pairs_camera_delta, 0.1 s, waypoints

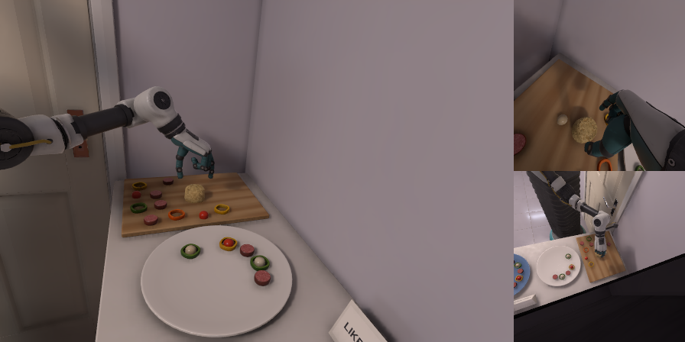R -175 9 802, -11 91 39, 96 0 27, 46, tips 15 5 124, 15 89 126, 7 43 74, -10 41 66, -22 39 59. Base. Camera 432, 11 -91 -39

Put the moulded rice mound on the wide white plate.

position x=-1 y=+7 z=+2 grip=-1 thumb thumb_x=+0 thumb_y=+0 thumb_z=+0 index index_x=+0 index_y=+0 index_z=+0 middle middle_x=+0 middle_y=+0 middle_z=-2 ring ring_x=+0 ring_y=+0 ring_z=+0 little little_x=+0 little_y=+0 little_z=-1 | base forward=+1 left=+0 turn_left=+0.0
